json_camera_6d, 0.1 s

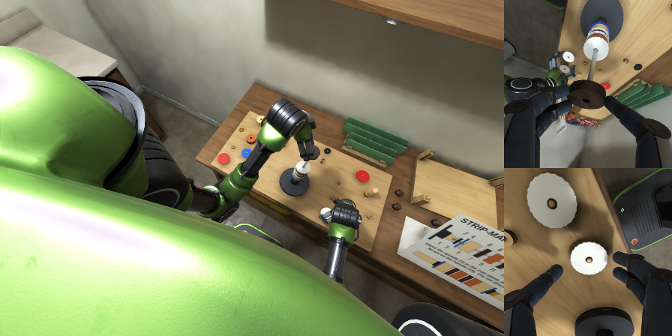R 355 203 845, -5 34 94, -81 53 -23, 66, tips 0 -43 145, 12 41 147, -12 41 147. L 205 -66 648, 48 52 71, 18 -85 50, 42, tips 0 30 145, 12 -31 147, -12 -28 147. Base. Camera 911, 0 -40 -91
{"right": {"position": [0.355, 0.203, 0.845], "rotation": [0.578, 0.776, -0.252, -0.814, 0.531, -0.234], "gripper": 0.066, "thumb": [0.000, -0.043, 0.145], "index": [0.012, 0.041, 0.147], "middle": [-0.012, 0.041, 0.147]}, "left": {"position": [0.205, -0.066, 0.648], "rotation": [-0.856, 0.109, 0.505, 0.184, -0.849, 0.496], "gripper": 0.042, "thumb": [0.000, 0.030, 0.145], "index": [0.012, -0.031, 0.147], "middle": [-0.012, -0.028, 0.147]}, "base": [0.000, 0.000, 0.000]}

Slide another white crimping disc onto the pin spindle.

{"right": {"position": [0.355, 0.203, 0.845], "rotation": [0.578, 0.776, -0.252, -0.814, 0.531, -0.234], "gripper": 0.067, "thumb": [0.000, -0.043, 0.145], "index": [0.012, 0.041, 0.147], "middle": [-0.012, 0.042, 0.147]}, "left": {"position": [0.205, -0.063, 0.655], "rotation": [-0.855, 0.109, 0.507, 0.184, -0.850, 0.493], "gripper": 0.028, "thumb": [0.000, 0.022, 0.143], "index": [0.012, -0.022, 0.145], "middle": [-0.012, -0.022, 0.145]}, "base": [0.000, 0.000, 0.000]}
